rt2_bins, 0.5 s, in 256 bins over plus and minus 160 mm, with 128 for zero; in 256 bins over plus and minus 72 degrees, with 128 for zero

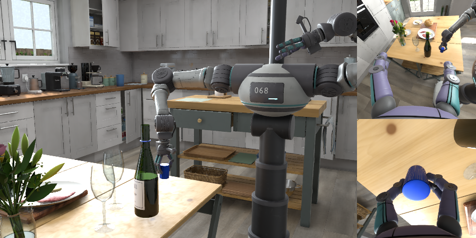R 200 -342 106, 0 -1 -100, 93 -36 0, 29, tips 0 -21 97, 8 20 97, -8 19 97. L 279 73 516, 34 -84 -43, -94 -26 -23, 83, tips 0 50 96, 8 -49 97, -8 -49 97. Camera 1254 276 495, -87 -46 -16, -47 88 0

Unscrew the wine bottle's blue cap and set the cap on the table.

0 128 128 74 128 128 128 213 128 128 128 128 128 128 128 128 128 128 128 128 128 128 128 0 128 128 128 128 128 128 128 128 128
